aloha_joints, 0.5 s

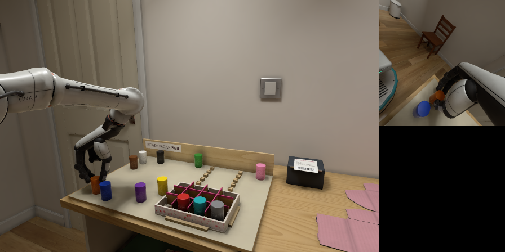R joints -2 6 96 2 107 -141, 493 142 73, 0 0 -100, -26 97 0, 25, tips 22 42 176, 34 88 177, 8 88 177, -14 57 88, -30 57 79. Torso joints 243. Base. Camera -26 -471 410, 88 42 -22, 43 -90 -2
[-0.038, 0.110, 1.667, 0.033, 1.862, -2.465, 0.18, 0.022, 0.042, 0.176, 0.034, 0.088, 0.177, 0.008, 0.088, 0.177, -0.014, 0.057, 0.088, -0.030, 0.057, 0.079, 0.243, 0.000, 0.000, 0.000]

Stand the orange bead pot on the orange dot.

[-0.025, 0.100, 1.551, -0.042, 2.011, -2.471, 0.08, 0.025, 0.074, 0.165, 0.031, 0.072, 0.172, 0.008, 0.073, 0.171, -0.014, 0.058, 0.081, -0.030, 0.059, 0.073, 0.243, 0.000, 0.000, 0.000]
